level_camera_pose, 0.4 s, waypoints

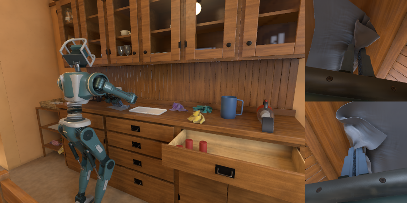R -343 371 1748, 37 73 58, -40 69 -61, 3. L -434 373 1812, 37 73 57, 40 -68 61, 10. Base. Camera 599, -1 20 98, 100 3 0
R414593687537573558460569439003 L392593703537573557540432561010 B500500500

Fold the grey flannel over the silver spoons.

R414593687537573557460568439005 L392593703537573557540432561008
